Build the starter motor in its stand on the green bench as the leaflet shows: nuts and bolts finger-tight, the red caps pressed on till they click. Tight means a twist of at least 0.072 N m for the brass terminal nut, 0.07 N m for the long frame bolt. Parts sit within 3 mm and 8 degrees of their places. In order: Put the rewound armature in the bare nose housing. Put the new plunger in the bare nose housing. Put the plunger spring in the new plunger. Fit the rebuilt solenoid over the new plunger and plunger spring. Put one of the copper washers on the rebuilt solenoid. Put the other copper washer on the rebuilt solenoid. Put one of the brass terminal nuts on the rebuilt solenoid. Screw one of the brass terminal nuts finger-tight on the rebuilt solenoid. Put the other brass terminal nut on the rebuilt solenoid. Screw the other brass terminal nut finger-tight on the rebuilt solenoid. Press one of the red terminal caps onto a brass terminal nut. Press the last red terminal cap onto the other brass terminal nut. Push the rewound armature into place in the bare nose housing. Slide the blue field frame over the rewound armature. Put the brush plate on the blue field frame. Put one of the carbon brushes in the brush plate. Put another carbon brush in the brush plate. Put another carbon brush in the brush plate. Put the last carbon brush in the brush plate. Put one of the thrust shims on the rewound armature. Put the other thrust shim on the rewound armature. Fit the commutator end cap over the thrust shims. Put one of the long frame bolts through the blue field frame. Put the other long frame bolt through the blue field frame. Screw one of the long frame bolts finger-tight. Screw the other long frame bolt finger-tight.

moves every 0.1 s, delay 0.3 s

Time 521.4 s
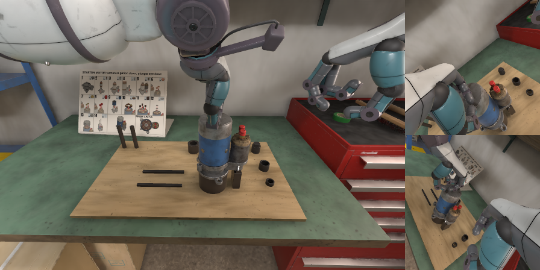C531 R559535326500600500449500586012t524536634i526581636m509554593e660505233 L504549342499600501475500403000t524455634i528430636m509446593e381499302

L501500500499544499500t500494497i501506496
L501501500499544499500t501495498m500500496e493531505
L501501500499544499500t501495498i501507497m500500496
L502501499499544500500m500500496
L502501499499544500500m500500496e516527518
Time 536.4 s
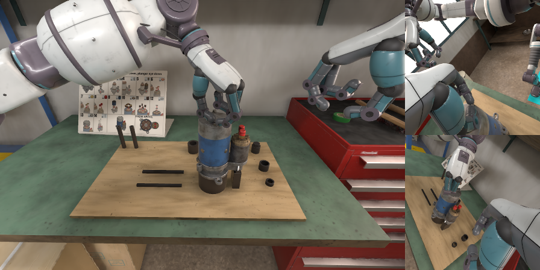C531 R559535326500600500449500586012t524536634i526581636m509554593e660505233 L506550342501600500420501560000t524455633i527431635m509445579e391530317

L499501500500497501500t501497498i501503498
L499501500500493501500t499500500i500501500
L499501500500481501500t500501500i500499500
L499501500500469500500
L498500500500461499500t501502500i500498500e467487480
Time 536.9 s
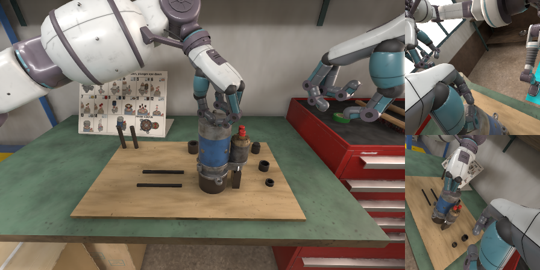C531 R559535326500600500449500586012t524536634i526581636m509554593e660505233 L506550342500600500418500557000t524455633i527431635m509445579e390530316

L498499500501457499500t500502500
L499498500501456499500t500504500i499496500e471474476
L499499500501456499500t500503500i499496500
L499499500501455499500t500501500i499496500m500501503
L499499499501455499500m500500507e490468483
